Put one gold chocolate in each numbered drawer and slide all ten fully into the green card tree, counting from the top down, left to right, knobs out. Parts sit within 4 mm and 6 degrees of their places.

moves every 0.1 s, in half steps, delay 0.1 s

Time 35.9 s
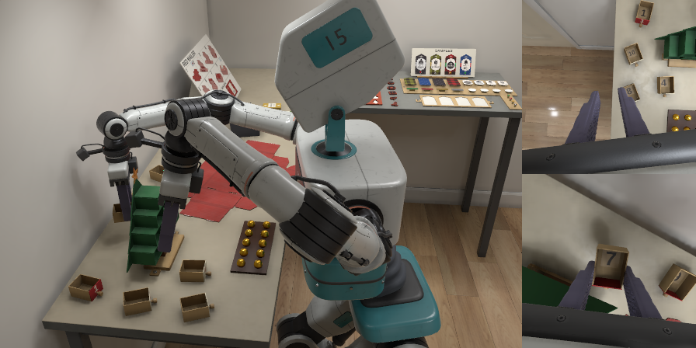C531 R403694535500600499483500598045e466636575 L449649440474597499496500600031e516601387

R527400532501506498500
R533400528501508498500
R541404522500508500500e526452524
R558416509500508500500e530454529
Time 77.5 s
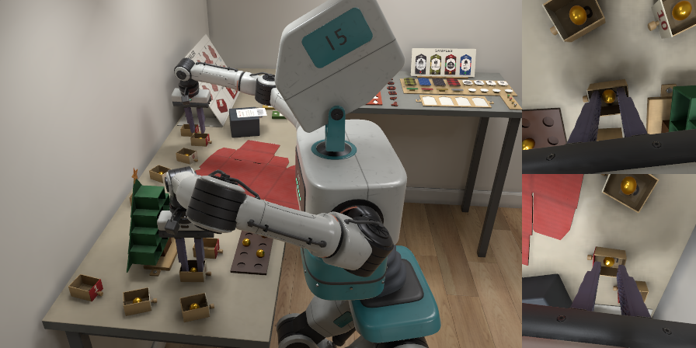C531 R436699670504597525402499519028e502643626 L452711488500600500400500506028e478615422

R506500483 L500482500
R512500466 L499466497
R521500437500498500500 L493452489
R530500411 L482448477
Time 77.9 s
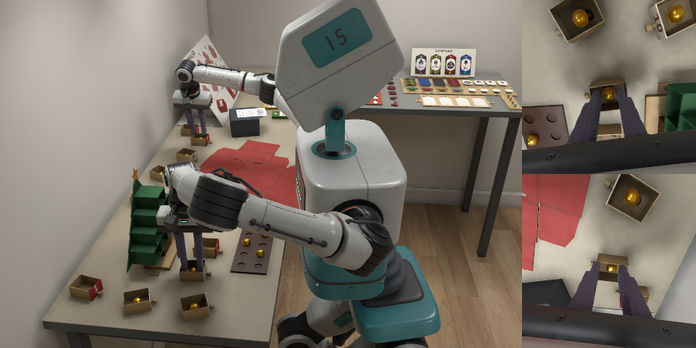C531 R438699665504597526402499519031e506644628 L451706487500600500400500506028e479614422

R533500397 L465458461e515488475
R534500393 L451474445
R536500394 L446494435
R536502392 L447512431
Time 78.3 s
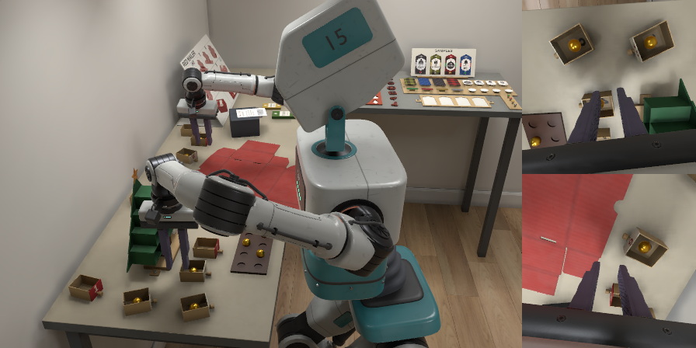C531 R445699643503596526402499518031e516646632 L443698477500600501400500506028e481612416

R536502392 L457516445
R536502394 L472514463
R536502394499498497500e492492497 L485508482
R535500391e485486495 L496504494
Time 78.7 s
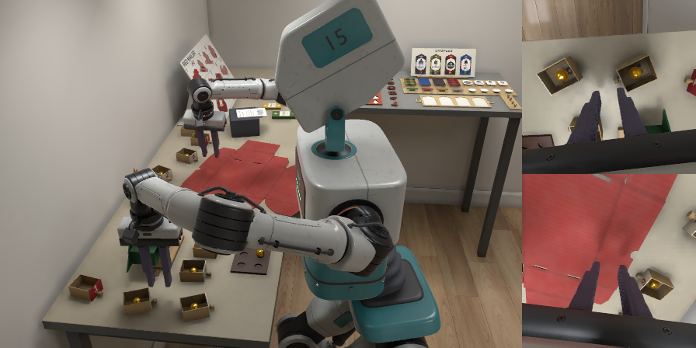C531 R453699620503596527402499518031e518647633 L435701467501600501400501506028e481617410

R535500391
R536502392
R535502391
R535500391496500499500
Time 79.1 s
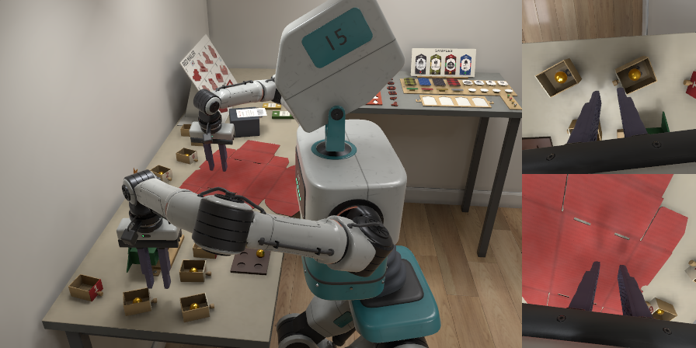C531 R461699597503596527401499517031e513645631 L435701467500600500400500506028e481617410

R535500391e444478471
R535502391e437472462
R535502391e431470454
R535500391499498497500
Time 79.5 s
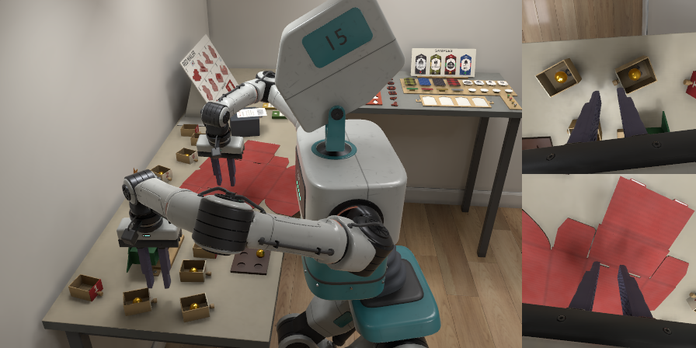C531 R469699574503596526401499517031e501640625 L435701467500600500400500506028e481617410

R535500389
R535502389
R535502389
R535500389e435474406
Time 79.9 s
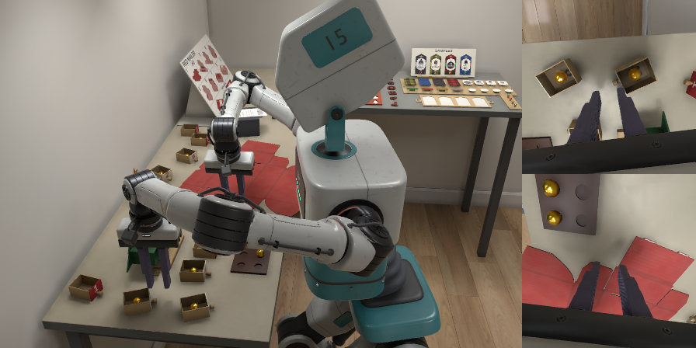C531 R476699551504596527401499515031e484634610 L435701467500600500400500506028e481617410

R537500390e442474396
R535500389e451476388
R535502389496498499500
R535502389
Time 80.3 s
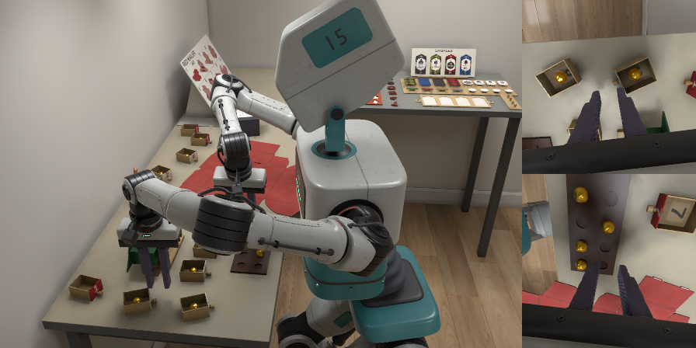C531 R484699528504596527401499515031e471629587 L435701467500600500400500506028e481617410

R535500391
R533500397
R526500422
R517502451
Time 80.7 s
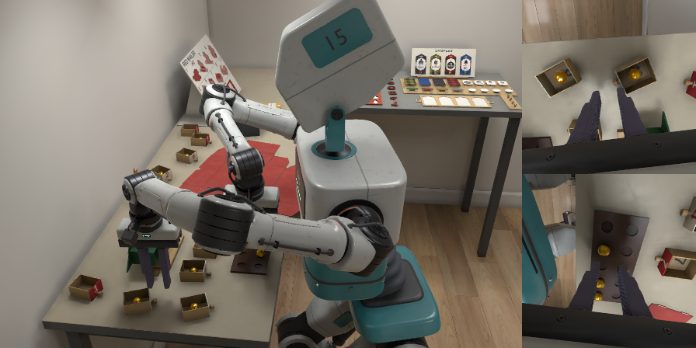C531 R492699506504596526401500515031e467627562 L435701467500600500400500506028e481617410

R508502477
R503500492
hold
hold
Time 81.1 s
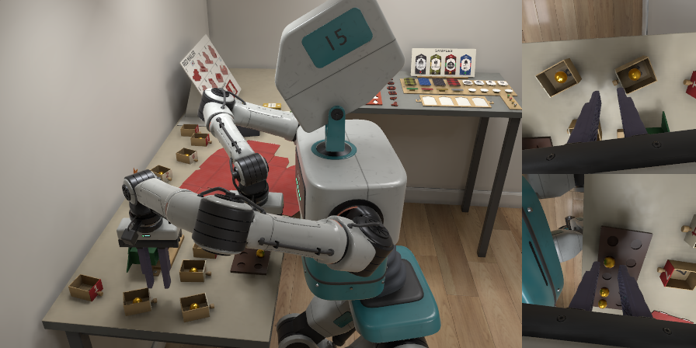C531 R493700501504597526401500515031e467627555 L435701467500600500400500506028e481617410

R499510502
R500520506
R501532511
R501540511500498500500e497512503
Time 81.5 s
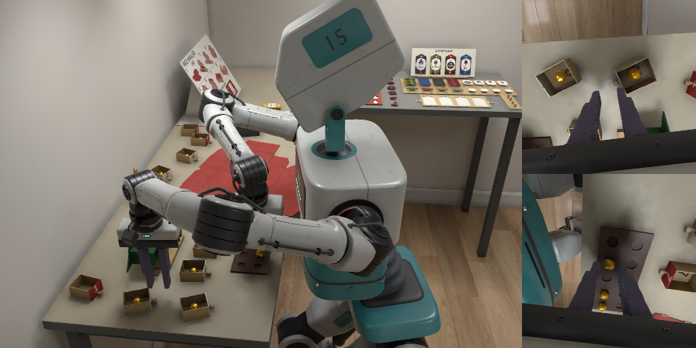C531 R493702502504597525401500515031e466628555 L435701467500600500400500506028e481617410

R501536509
R500524506
R501512504
R501506503
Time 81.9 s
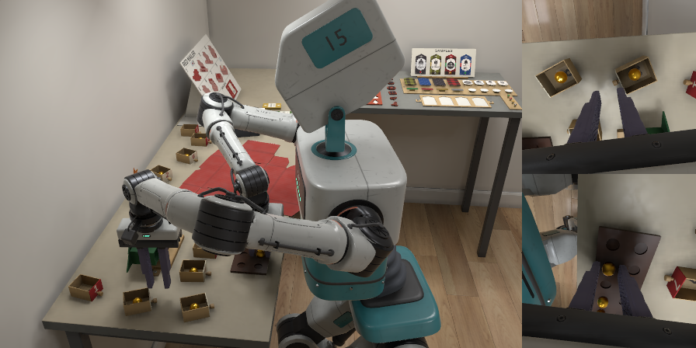C531 R493709504504597525401500514031e465631556 L435701467500600500400500506028e481617410

hold
hold
R498500499500500500497
R498500499502500501496
R500500500
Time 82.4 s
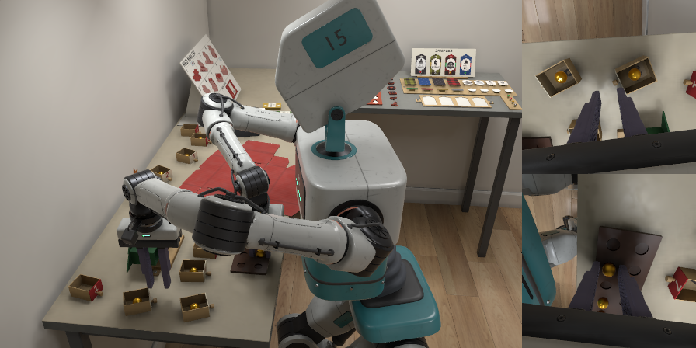C531 R493710504504597525401500514031e465631557 L435701467500600500400500506028e481617410

R502500501500500500497
hold
R500500500500500500497
hold
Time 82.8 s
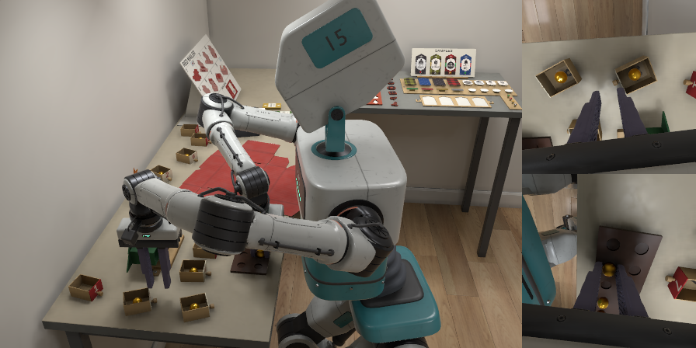C531 R493710504504597526401500514024e465631556 L435701467500600500400500506028e481617410

hold
R500498500 L500500500499500502503
R499486496500500500497
R496472494499500502496 L502498501
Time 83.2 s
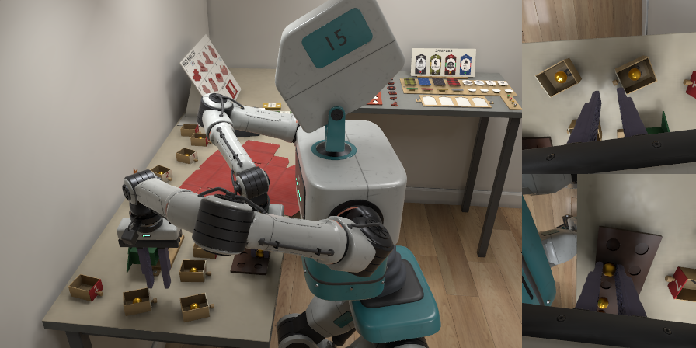C531 R493710504504596526401500514021e465631556 L435701467500600500400500506028e481617410

R481460506499500502509 L503498503500502500500
R463454523 L503498503
R444454542 L503498503
R430456559501500503500 L503498503
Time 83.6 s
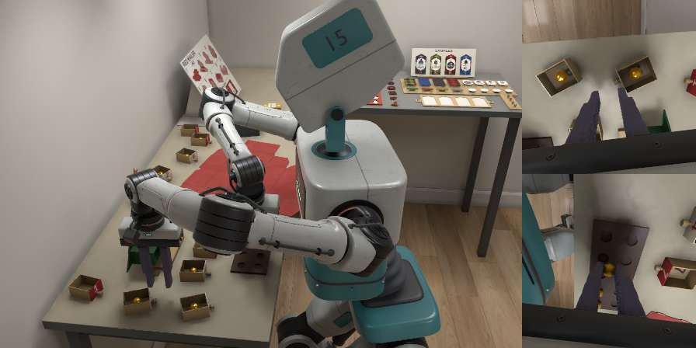C531 R489702506503597525401499514020e466628560 L435701467499600500400499507031e481616410

R424462567501500504500 L503498505
R425470572503500505500e523478575 L504498506501502498500
R424478576e529472569 L510498508501504498500
R422484575503500505500e528486567 L516496514500506500500
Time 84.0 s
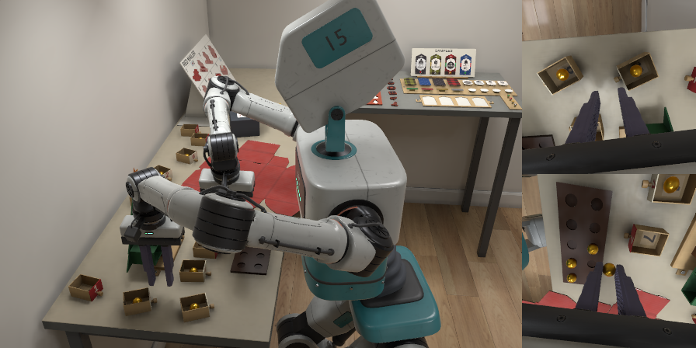C531 R473693520501597525401498514021e470625578 L436700468500600500400500507031e481616410

R423488577e525500563 L530488529500510500500
R425490578501498504500e530490555 L546482545500516500500
R424492576501498504500e528492548 L561480557500522500500
R421496572503500505500e520506541 L571482564498524499500
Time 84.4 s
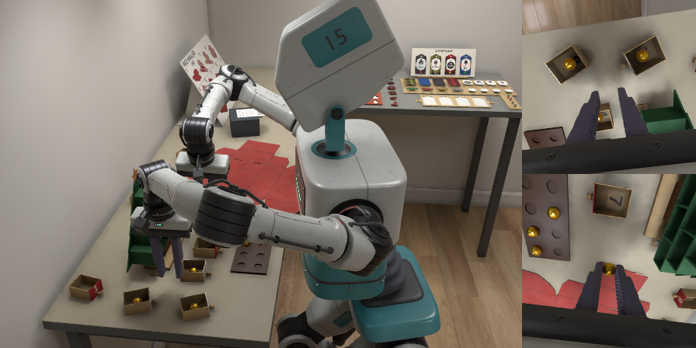C531 R456690537499597526401496514021e476623592 L443698474500600500401500515031e482614412

R417500571503500505500e513514532 L572484569500524500500
R416506567e507518523 L574490569500526500500
R412510561501500504500e502516513 L576496570501526498500
R409514558500498506500e495516503 L578502571501526498500
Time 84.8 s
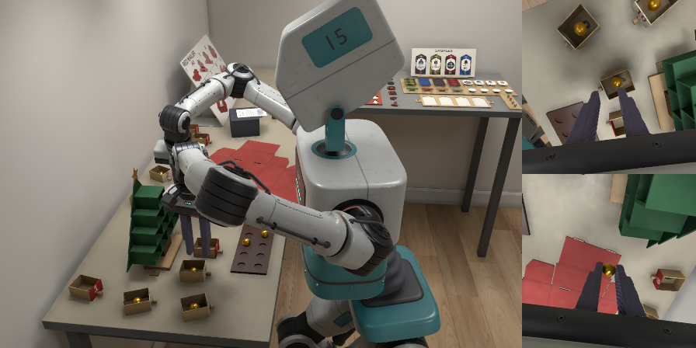C531 R439690552497596526401493514021e479625599 L458694489499600500406499534031e482609420

R406518553502498507500e489518494 L575508572501524498500
R404522546e482520483 L571512572501524498500
R404526539501500504500e477518473 L565516569500524500500
R410526535501500504500 L557520562500522500500
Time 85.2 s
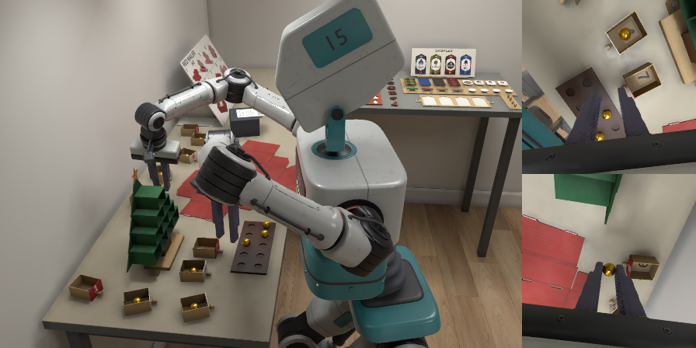C531 R419694564495596527401491513021e477629598 L475696505500600499414500551031e481607433

R432520528502498507500 L541516548501516498500
R455512514 L523510531503510499500
R478506503 L510506514
R492502497
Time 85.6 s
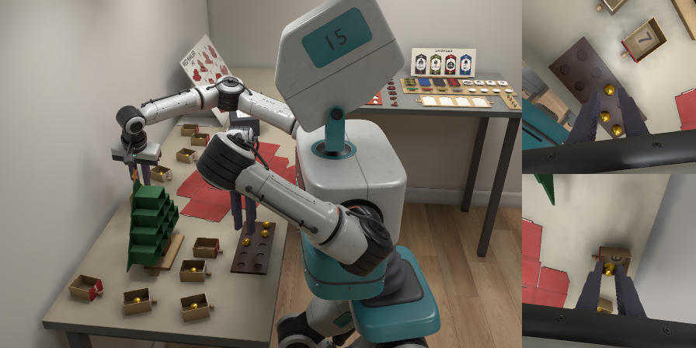C531 R404698571492596527401488513021e473633592 L484699515500600499421500561031e481608445

R499500497
hold
R500502500
R499510502 L500508500
R500522506 L501520498
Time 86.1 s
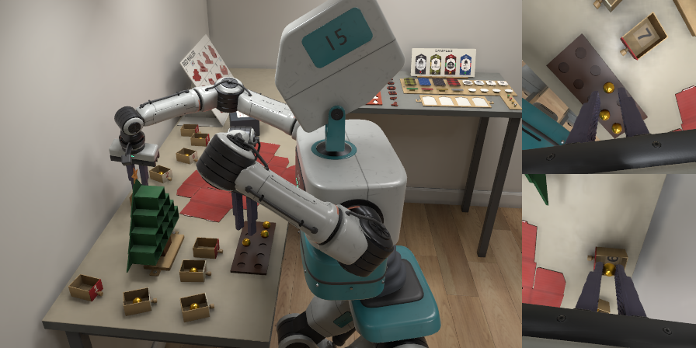C531 R403698571491596527402487512021e472633592 L484700516500600500421500562031e481608445

R499538510 L501536498e496508507
R496548513498502499500 L499544497e494512511
R496540511 L500538500e493512508
R497526508500500500500 L500526500e494510506
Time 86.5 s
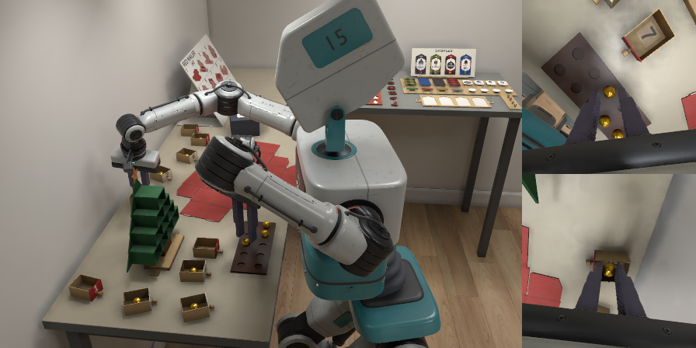C531 R402706572492596527402488513021e472637593 L484707515500600500421500562031e480610446

R499514504 L500514500e497504503
Le498502499
R500502500
L500500500
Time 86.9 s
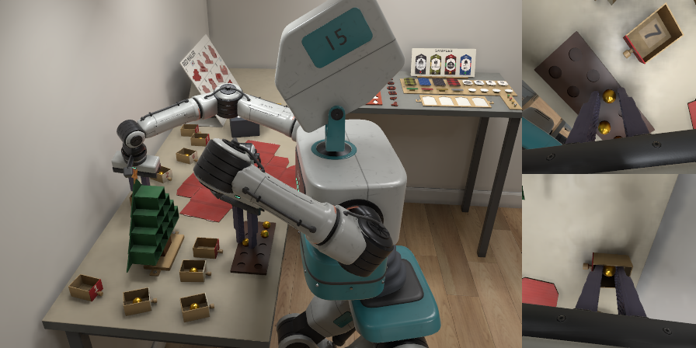C531 R402710574492596527402488513021e472638593 L484710515500600500421500562031e479611447

R500500500500500500510 L500500500501500498497
R500500500500500500505
hold
hold
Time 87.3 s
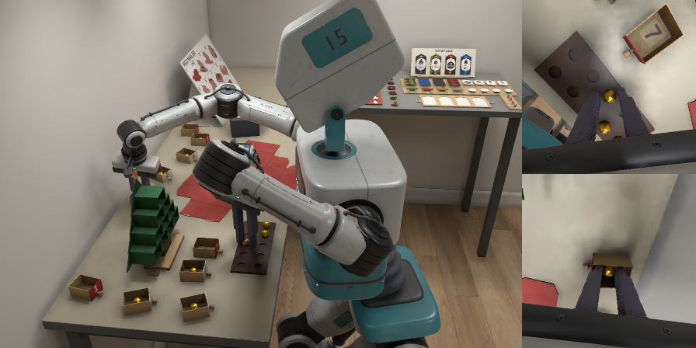C531 R402710574492596527402488513022e472638593 L484710515501600500421501562031e478612447

hold
L500500500499500502497
hold
L500500500500500500497
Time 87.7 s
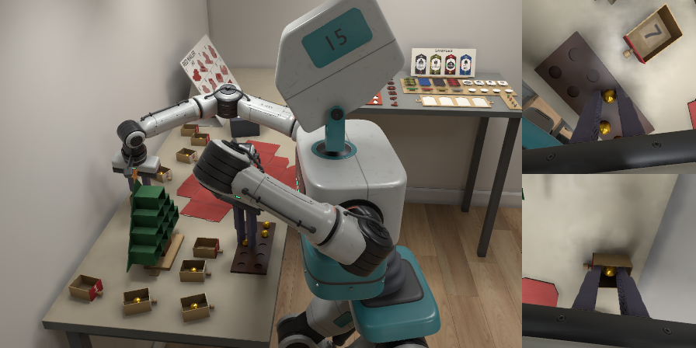C531 R402710574492596527402488513026e472638593 L484710515500600500421500562025e479612447

hold
L500500500500500500497
hold
hold
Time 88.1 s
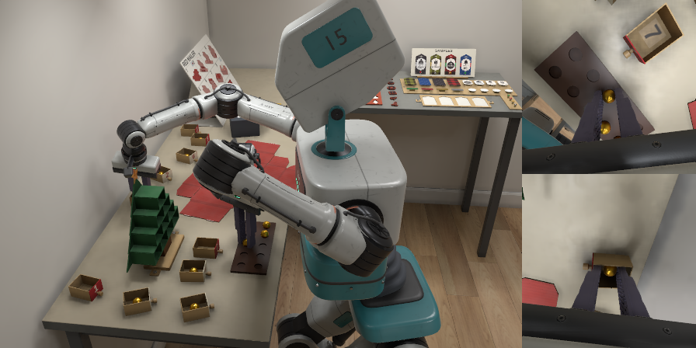C531 R402710574492596527402488513026e472638593 L484710515500600500421500562021e479612447

R500498500 L500498500
R501484496 L500486500
R505466491 L498472499
R511442487 L486456497500492500500
R518424485 L472448495500482500500
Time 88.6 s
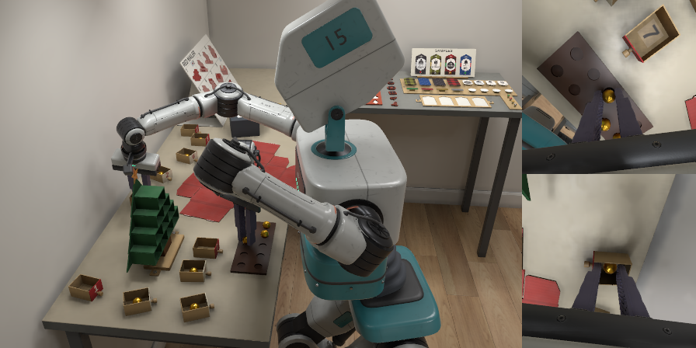C531 R402706573492596527402488513026e472637593 L484707515500600500421500562021e479611446

R529412489e518454508 L460448493500472500500
R541406497e525450515 L448456493500468500500
R544402500e527454515 L437468492500466500500
R544404502e526456511 L434484488498464499500
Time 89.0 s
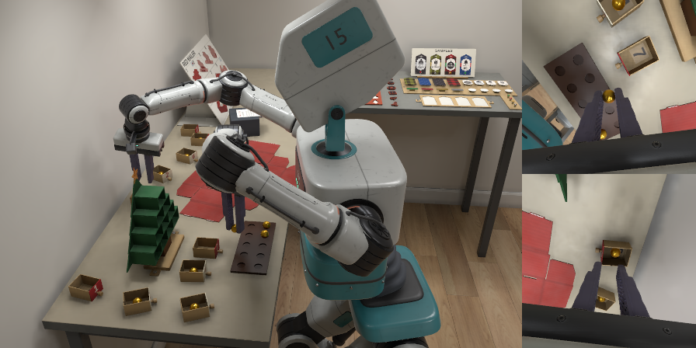C531 R408688571491596527402487513026e476628595 L476696514500600500411500546021e481607442

R542404501e525456506 L433498486498464499500
R539410503e529448501 L439510488500468500500
R531434502e528450497 L453514488499476502500
R521458501e522462492 L469512492499484502500
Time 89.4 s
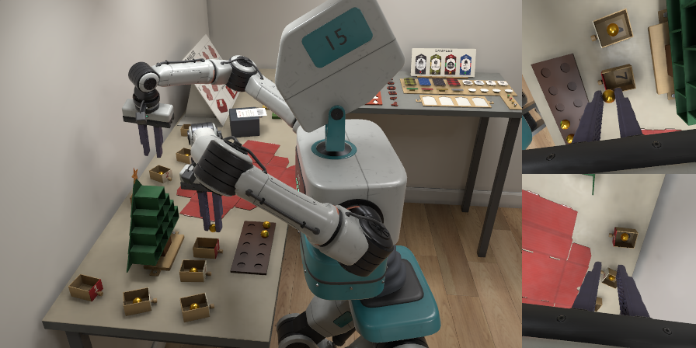C531 R418667571491596527402487513026e482617597 L462695511501600500402501521021e480609441

R510480501e510480495 L487508496
Re503492497 L496502499
hold
hold
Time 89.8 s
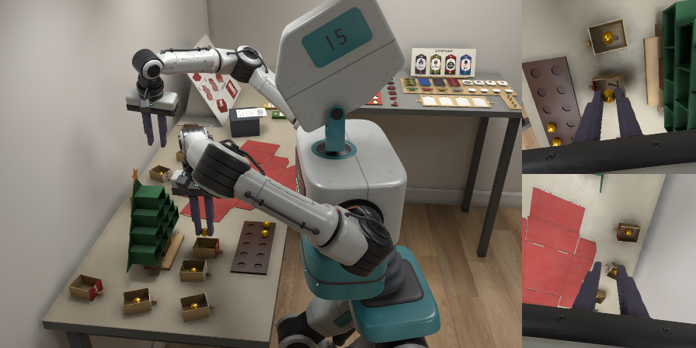C531 R420661571492596527402488513026e485612597 L458697510501600499401501514021e479610441

L499510502
L499524502502500501500
L499542502e494510506
L500550500
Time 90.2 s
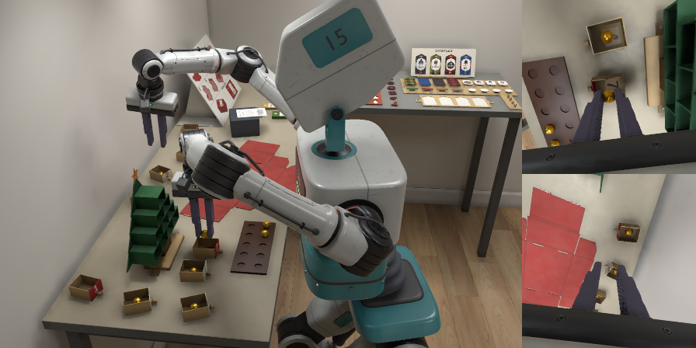C531 R420661571492596527402488513026e485612596 L458699510500600500401500514021e478611441

L502542501
L500530500
L499516502
L500506500500500500507
